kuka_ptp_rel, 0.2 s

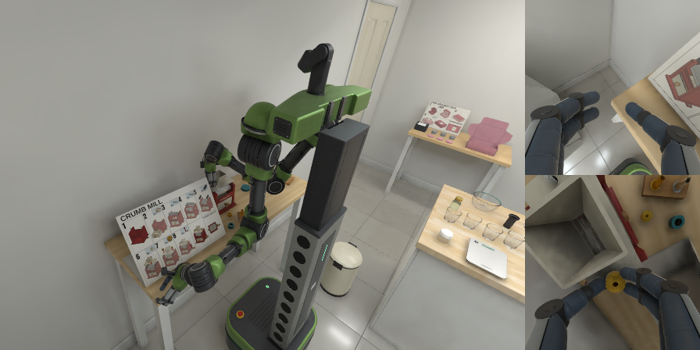R joints -50 23 103 -41 -108 -125, 458 119 173, 0 0 -100, -91 42 0, 19, tips 0 -17 144, 12 18 145, -12 20 146. L joints 101 -11 113 56 -107 41, 170 592 46, 41 50 -77, 78 -63 0, 32, tips 0 25 145, 12 -24 146, -12 -24 147. Torso joints 712. Base. Camera -421 886 981, 49 -69 -53, -76 -64 11

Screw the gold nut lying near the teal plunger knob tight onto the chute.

R: PTP_REL {A1 0.68, A2 -1.79, A3 2.92, A4 5.38, A5 5.52, A6 -9.45}
R: GRIP(18.4)
R: SET_middle({middle_x 0.0, middle_y -1.8, middle_z 0.1})
L: PTP_REL {A1 0.07, A2 -0.05, A3 0.09, A4 0.03, A5 -0.06, A6 -0.02}
L: GRIP(32.0)
